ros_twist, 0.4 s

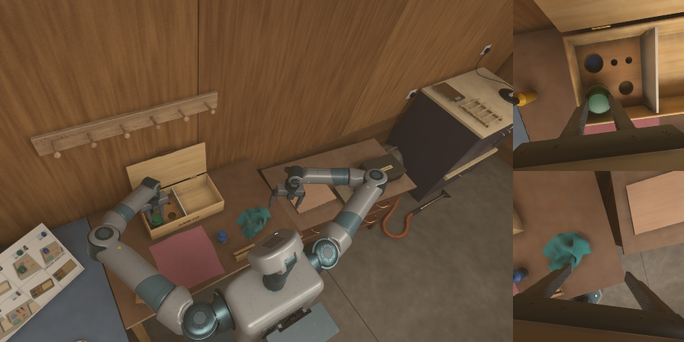R 440 -405 161, 0 0 -100, -45 -89 0, 128. L 694 176 98, 0 0 -100, 0 -100 0, 47. Base. Camera -151 355 1537, 47 -42 -77, -51 -85 14

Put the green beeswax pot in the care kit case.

right_twist: {linear: {x: 0.000, y: 0.000, z: 0.000}, angular: {x: 0.00, y: 0.00, z: 0.00}}
right_gripper: {position: 0.128}
left_twist: {linear: {x: 0.000, y: 0.000, z: -0.024}, angular: {x: 0.00, y: 0.00, z: 0.00}}
left_gripper: {position: 0.037}
cmd_vel: {linear: {x: 0.000, y: 0.000}, angular: {z: 0.000}}
